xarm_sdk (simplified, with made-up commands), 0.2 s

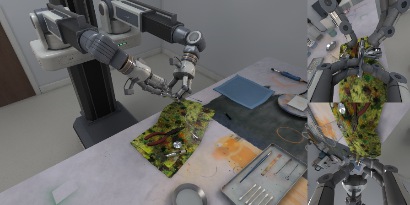R 694 -1 147, 25 66 -71, -87 -18 -46, 19, tips 0 -19 146, 12 18 147, -12 17 146. L 718 34 101, 32 -73 -60, -91 -6 -42, 5, tips 0 15 130, 12 -7 131, -12 -7 131. Camera 1149 -351 543, -65 44 -62, 59 81 -3
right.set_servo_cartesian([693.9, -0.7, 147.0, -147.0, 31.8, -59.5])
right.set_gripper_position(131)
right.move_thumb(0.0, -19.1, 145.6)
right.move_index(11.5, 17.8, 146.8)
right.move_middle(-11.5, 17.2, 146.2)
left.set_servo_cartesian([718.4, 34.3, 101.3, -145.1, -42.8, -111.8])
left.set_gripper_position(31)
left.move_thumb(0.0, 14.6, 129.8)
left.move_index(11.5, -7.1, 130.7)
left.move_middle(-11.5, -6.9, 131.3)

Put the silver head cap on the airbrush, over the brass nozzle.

right.set_servo_cartesian([687.9, -14.5, 161.5, -147.0, 31.8, -59.5])
right.move_thumb(0.0, -18.8, 145.6)
right.move_index(11.5, 17.6, 146.8)
right.move_middle(-11.5, 16.5, 146.0)
left.set_servo_cartesian([718.2, 34.4, 101.6, -145.1, -42.9, -111.8])
left.set_gripper_position(0)
left.move_thumb(0.0, -3.4, 118.8)
left.move_index(11.5, 10.0, 116.7)
left.move_middle(-11.5, 9.5, 119.9)
